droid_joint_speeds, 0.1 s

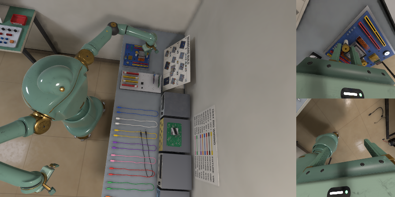R joints 38 143 -29 124 158 -84 25, 300 -457 276, 0 0 -100, 0 -100 0, 110. L joints 70 87 -63 74 121 -101 -20, 411 650 80, 0 1 -100, -61 -79 -1, 29. Torso joints 231. Base. Camera 602 -193 1371, -1 34 -94, 90 42 14

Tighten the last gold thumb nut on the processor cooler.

[-0.01, 0.00, 0.01, 0.00, 0.00, 0.00, 0.00, 0.00, -0.01, -0.06, 0.06, -0.14, 0.10, -0.11, 2.08, 0.74, 0.000, 0.000, 0.000, 0.00]
